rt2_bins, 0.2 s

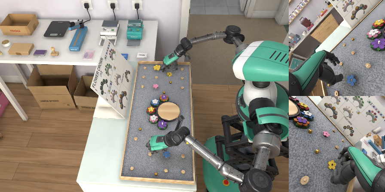R 519 -316 28, 0 1 -100, 96 27 0, 23, tips 16 21 106, 17 74 108, 6 44 74, -10 40 66, -22 39 59. L 554 280 79, -1 0 -100, -98 18 1, 36, tips 15 -21 124, 24 -72 126, 6 -73 125, -10 -41 66, -21 -39 60. Base. Camera 515 883 1190, 10 -64 -76, -99 -9 -5

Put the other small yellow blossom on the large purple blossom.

0 128 128 128 128 128 128 194 128 128 128 128 128 128 128 128 128 128 128 128 128 128 128 129 163 128 127 128 130 158 128 128 128 128 128 128 128 128 128 128 128 128 128 128 128 128 128 128
